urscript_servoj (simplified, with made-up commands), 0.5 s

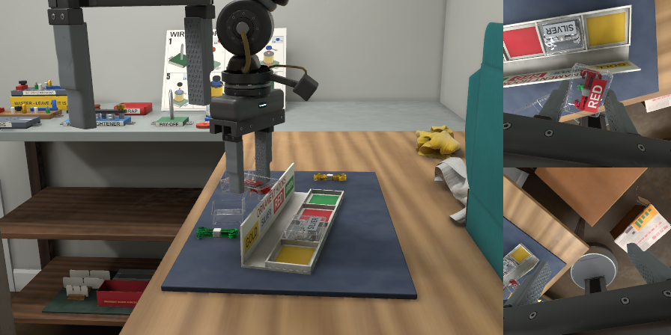R joints 43 -13 -12 68 -3 -113 20, 627 -81 1068, 0 0 -100, 0 -100 0, 110. L joints 65 27 -98 85 -68 -20 -32, 486 212 905, 0 0 -100, 4 -100 0, 50. Torso joints 946. Camera 987 -378 1138, -62 74 -27, 77 64 -2
right: servoj([0.7544, -0.2225, -0.2014, 1.1920, -0.0509, -1.9723, 0.3453])
right: rq_move(0)
left: servoj([1.1334, 0.4693, -1.7113, 1.4753, -1.1896, -0.3548, -0.5616])
left: rq_move(138)
set_torso([0.946])

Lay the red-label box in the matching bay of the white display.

right: servoj([0.7556, -0.2229, -0.2016, 1.1944, -0.0508, -1.9759, 0.3456])
left: servoj([1.0796, 0.5762, -1.5914, 1.4436, -1.2176, -0.3636, 0.0448])
left: rq_move(144)
set_torso([0.944])
